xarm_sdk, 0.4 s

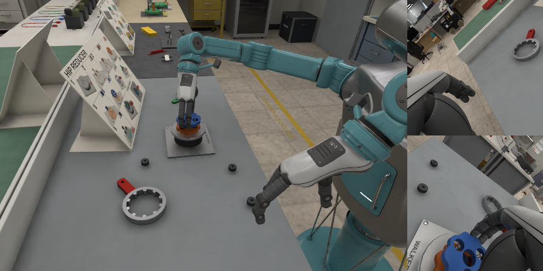R 638 -244 943, 0 0 -100, 37 93 0, 67, tips 15 6 124, 24 88 125, 7 88 125. L 540 232 1061, 1 0 -100, -100 0 -1, 96, tips 15 12 123, 21 -106 124, 4 -106 125. Base. Camera 750 490 1409, -18 -79 -58, -98 19 3
right.set_servo_cartesian([638.0, -243.7, 943.2, -179.8, -0.1, 158.4])
right.set_gripper_position(596)
right.move_thumb(15.1, 6.1, 124.5)
right.move_index(24.2, 88.3, 125.4)
right.move_middle(6.7, 88.4, 125.4)
left.set_servo_cartesian([540.2, 232.2, 1060.9, -179.6, -0.1, -89.9])
left.set_gripper_position(850)
left.move_thumb(15.2, 12.0, 123.1)
left.move_index(21.2, -105.7, 124.2)
left.move_middle(4.1, -106.2, 125.3)
base.move(0.0, 0.0, 0.0)

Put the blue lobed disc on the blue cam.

right.set_servo_cartesian([638.4, -243.0, 939.3, -179.6, 0.2, 158.3])
right.set_gripper_position(465)
right.move_thumb(15.2, 14.9, 124.5)
right.move_index(23.6, 84.1, 125.5)
right.move_middle(6.7, 83.4, 125.1)
left.set_servo_cartesian([540.3, 232.3, 1060.9, -179.6, 0.0, -89.9])
